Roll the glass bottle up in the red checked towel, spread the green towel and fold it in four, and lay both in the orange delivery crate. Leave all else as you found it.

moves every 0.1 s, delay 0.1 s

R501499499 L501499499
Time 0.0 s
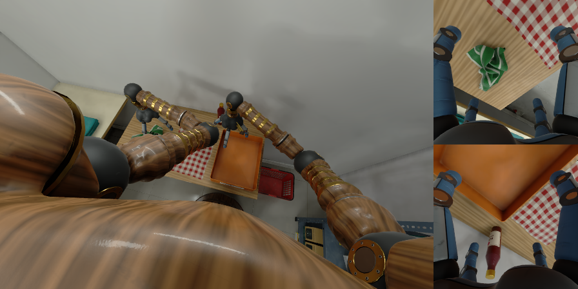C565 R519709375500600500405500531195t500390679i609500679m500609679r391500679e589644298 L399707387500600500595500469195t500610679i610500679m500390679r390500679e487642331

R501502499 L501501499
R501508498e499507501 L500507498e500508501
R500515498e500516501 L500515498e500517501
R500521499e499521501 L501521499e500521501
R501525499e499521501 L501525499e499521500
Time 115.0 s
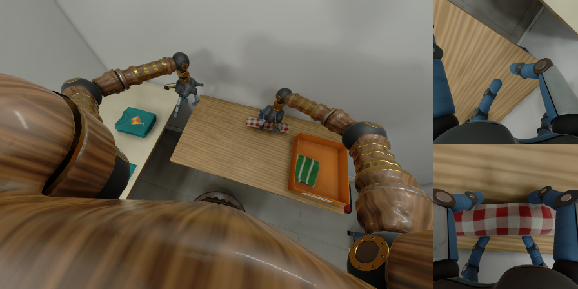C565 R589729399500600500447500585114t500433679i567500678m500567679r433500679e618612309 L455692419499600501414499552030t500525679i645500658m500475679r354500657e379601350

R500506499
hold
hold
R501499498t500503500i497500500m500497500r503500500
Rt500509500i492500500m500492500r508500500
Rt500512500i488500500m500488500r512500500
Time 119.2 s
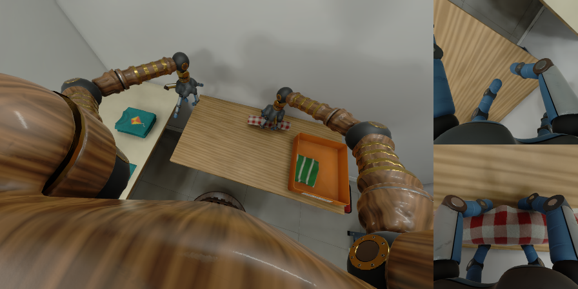C565 R589725398500600500447500585074t500453680i547497679m497547679r450505680e621610308 L455692419499600501414499552030t500525679i645500658m500475679r354500657e379601349

R501482498t500507498i494503499m503494498r509495498
R501473498t500508498i493503498m503492498r511495497
R500465499e508484502
R501462498t500507498i495503498m503494498r509495497e509481503
R504464495500498500500i495503499r509495498e512482500
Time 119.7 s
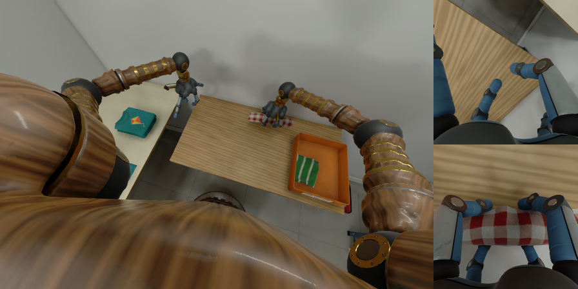C565 R589715398500600501447500585074t500453680i546497679m497547679r450505680e625605307 L455692419499600501414499552030t500525679i645500658m500475679r354500657e379601349

R510471488500494500500t500506498r508495498e516485494
R519478480499490500500e520489486
R528487470499486500500e525492478
R533494464500483500500m503495499e528493472
R535497461500481500500e528493469
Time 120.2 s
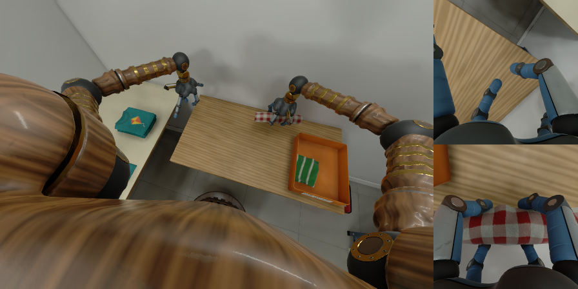C565 R597702390500600501435500576074t500453680i547497679m497547679r450505680e638597299 L455692419499600501414499552030t500525679i645500658m500475679r354500657e379601349

R536497461499480500500m503494499e526492468
R536496462499481500500e524491468
R536496462499481499500m503495498e522490468
R536497461499481499500i496503498e520489468
R535497461500481500500i496503499e519488467
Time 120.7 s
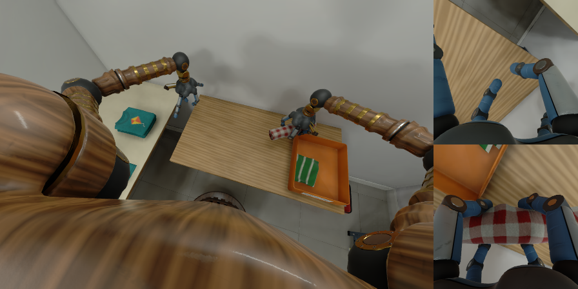C565 R616702369500600501411500546074t500453680i547497679m497547679r450505680e653592278 L455692419499600501414499552030t500525679i645500658m500475679r354500657e379601350

R535496461500481500500m503495499e517488467
R535496461499481499500t500507498i494503499m503494499r510495498e515488467
R535496462499481499500m503493498e513487469
R535496462500481500500i495502499m503494499r509495498e512486467
R535496462500481500500t500506499m503495499r508495498e510487467
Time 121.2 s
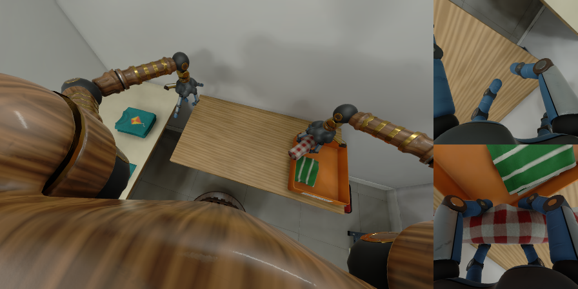C565 R636701347500600500401500510074t500453680i547498679m497547679r450505680e663584257 L455692420499600501414499552030t500525679i645500658m500475679r354500657e379601350

R535496461500481499500i496502499e508487469
R534496462500481500500t500505499m503496499r507495498e507486469
R534496463500481500500i497503499e505488472
R532496464500482499500m503497499r506495498e504488472
R528496468500484499500t500504499i499502500m503498500r505495499e502491477
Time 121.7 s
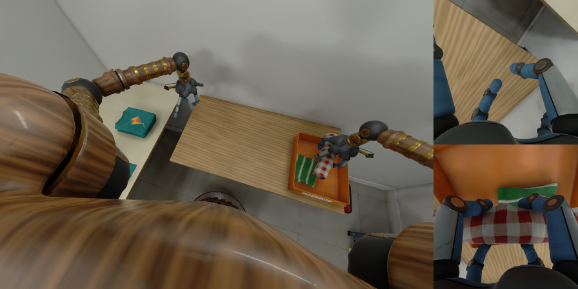C565 R655701327499600500404499473074t500453680i547498679m497547679r450505680e668577237 L455692420499600501414499552030t500525679i645500658m500475679r354500657e379602350

R519496477500489500500e501494485
R511496487500493500500m503498499e501495493
R504497494e500500499
R500496499e500500502
Rt500505498e500500503
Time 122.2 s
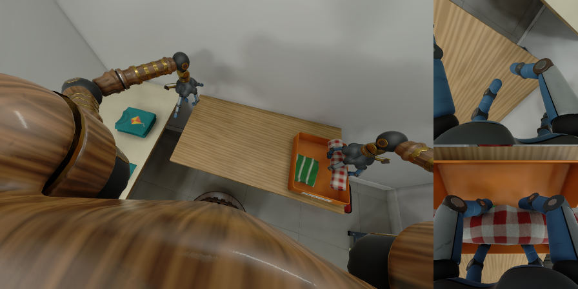C565 R665701316500600499411499455076t500452680i548498680m498548680r449505680e668574228 L455692420499600501414499552030t500525679i645500658m500475679r354500657e379602351

hold
hold
hold
R497498500i497502499m502496499r507495498
Rt500506498i496502499
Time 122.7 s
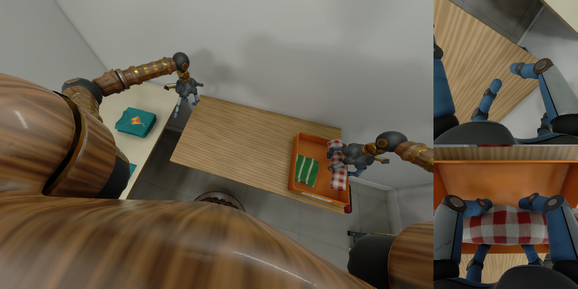C565 R665701316500600499411499455076t500452680i548498680m498548679r449505680e668574228 L455692420499600501414499552030t500525679i645500658m500475679r354500657e379602350

Rr508495498
Rm502495499
hold
Ri495502499
R498497499
hold
Ri496502499
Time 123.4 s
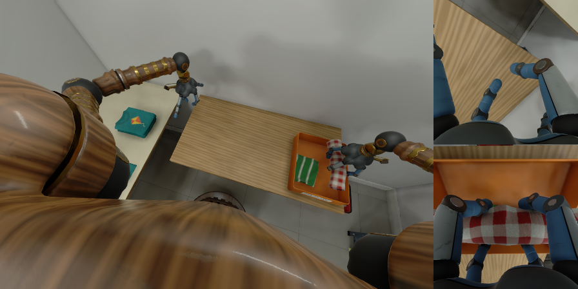C565 R665702316500600499411499455075t500453680i547498679m498547679r449505680e668574228 L455692420499600501414499552030t500525679i645500658m500475679r354500657e379602350

hold
R499496499
hold
Rm502496499
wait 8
R499502499
R499509499
R498518499e498514508
R498524499e497518509
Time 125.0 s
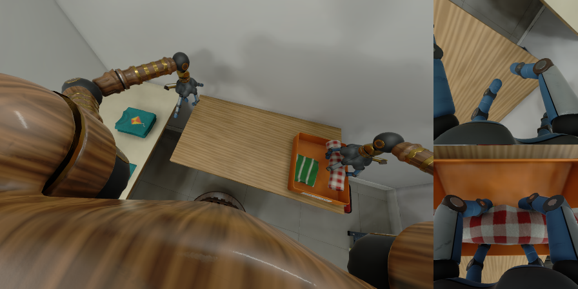C565 R665704316500600499411499455075t500453680i547498679m498547679r449505680e668576229 L455692420499600501414499552030t500525679i645500658m500475679r354500657e379602350

R499528499e496522509
R501528499502500499500e496521508
R503526497
R506523496
R507519497
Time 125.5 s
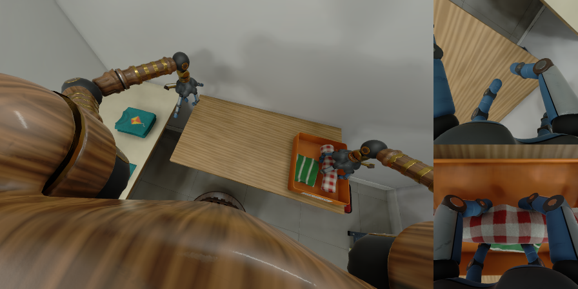C565 R666721315500600500411500455075t500452680i547498679m498547679r449505680e666586232 L455692420499600501414499552030t500525679i645500658m500475679r354500657e378601350

R507516497
R506512497
R505509497
R504505497
R502504498500500500500
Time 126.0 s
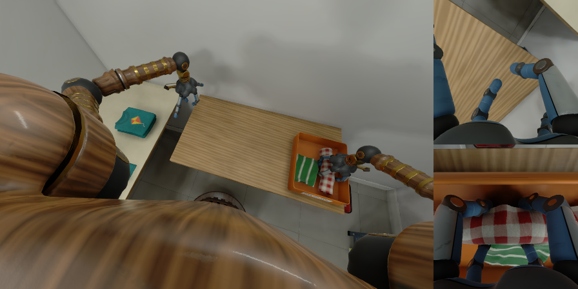C565 R670731314500600500411500455075t500453679i548497680m498548679r449505680e664594233 L455691420499600501414499552030t500525679i645500658m500475679r354500657e379601350

R500501499t500501499i500503499m502499499r503495498
Rt500493500i506502499m502506499r496495499
Rt500488499i511502499m502511499r491496499
Rt500488500i511502500m502511500r491497500
Rr492498500
